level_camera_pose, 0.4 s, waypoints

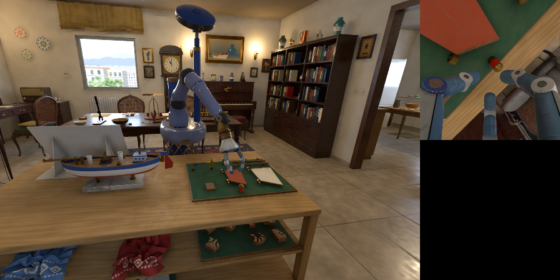R 122 410 822, 25 87 -43, 37 -50 -78, 33, tips 0 -25 146, 21 13 146, -21 12 146. Base. Camera 507, 1 31 95, 100 -2 0
R531603456525587457537450422033t500500500i500500500m500500500 B500500500

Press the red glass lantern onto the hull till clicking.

R535609450522587455538450422034i501500500m500501500
